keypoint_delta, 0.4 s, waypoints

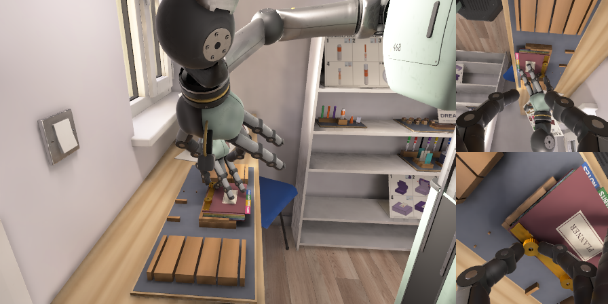R -45 381 693, 0 100 0, 74 0 -67, 14, tips 0 -18 144, 23 93 137, 0 14 146, -23 91 139. L -19 183 430, 6 82 57, -100 0 10, 30, tips 0 25 145, 23 -103 129, 0 -23 146, -23 -102 129. Base. Camera 455, 0 38 92, 100 0 0

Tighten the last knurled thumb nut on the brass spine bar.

R500499500492501496508501503t500498500i500502498m500501500r500501499 L500499501505501498496501499t500500500i500500500m500500500r500500500 B500500500
